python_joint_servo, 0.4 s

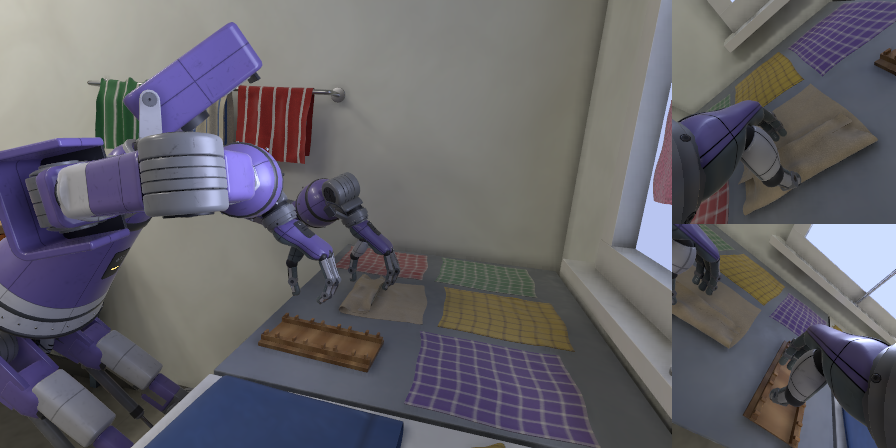R joints 142 34 -100 131 -117 91 -73, 469 -57 859, 0 0 -100, 99 -15 0, 40, tips 15 19 125, 21 74 125, 4 75 125, -12 75 122. L joints 92 39 -45 109 48 -93 39, 575 149 820, -8 1 -100, -98 16 8, 62, tips 15 -8 124, 21 -85 125, 4 -85 125, -12 -86 121. Torso joints 260. Base. Camera 593 -818 1157, -11 97 -21, 99 12 6
right.servo_j([2.470, 0.590, -1.742, 2.288, -2.045, 1.591, -1.277])
right.gripper.move(0.040)
right.move_thumb(0.015, 0.019, 0.125)
right.move_index(0.021, 0.074, 0.125)
right.move_middle(0.004, 0.075, 0.125)
right.move_ring(-0.012, 0.075, 0.122)
left.servo_j([1.608, 0.687, -0.790, 1.904, 0.830, -1.620, 0.689])
left.gripper.move(0.062)
left.move_thumb(0.015, -0.008, 0.124)
left.move_index(0.021, -0.085, 0.125)
left.move_middle(0.004, -0.085, 0.125)
left.move_ring(-0.012, -0.086, 0.121)
torso.move(0.260)
base.move(0.000, 0.000, 0.000)

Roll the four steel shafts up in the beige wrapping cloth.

right.gripper.move(0.041)
right.move_thumb(0.015, 0.019, 0.124)
left.servo_j([1.610, 0.705, -0.773, 1.920, 0.838, -1.617, 0.684])
left.move_middle(0.004, -0.086, 0.125)
